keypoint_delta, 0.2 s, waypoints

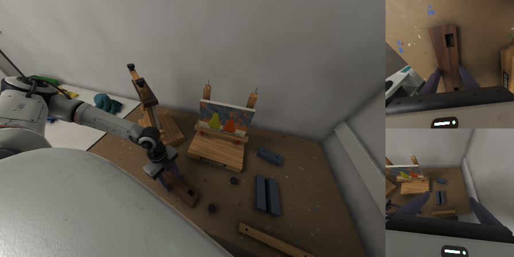R 285 105 21, 36 77 53, 83 0 -56, 128. L -89 571 234, 20 96 -16, 60 1 80, 57. Base. Head 34 45. Camera 1347, 0 71 71, 100 0 0

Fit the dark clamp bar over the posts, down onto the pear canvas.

L501472501494500492506500508
